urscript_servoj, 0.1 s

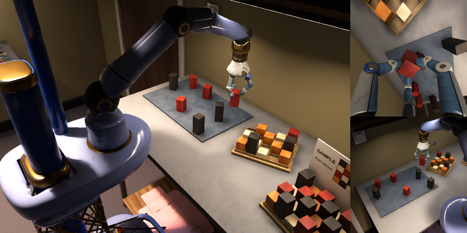R joints 17 46 16 72 -13 64 -127, 625 -72 176, 0 0 -100, -60 80 0, 37, tips 0 -25 145, 24 12 145, -25 13 145. Torso joints 567. Base. Camera -239 -808 817, 49 67 -57, 80 -60 -2
servoj([0.2909, 0.8004, 0.2829, 1.2495, -0.2231, 1.1200, -2.2118])
rq_move(189)
set_thumb([0.000, -0.025, 0.145])
set_index([0.024, 0.012, 0.145])
set_middle([-0.025, 0.013, 0.145])
set_torso([0.567])
set_base([0.000, 0.000, 0.0000])

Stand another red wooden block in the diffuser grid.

servoj([0.3665, 0.8232, 0.2606, 1.2212, -0.2099, 1.1261, -2.2269])
rq_move(215)
set_thumb([0.000, -0.020, 0.143])
set_index([0.011, 0.008, 0.140])
set_middle([-0.012, 0.008, 0.140])
set_base([0.000, 0.000, 0.0001])
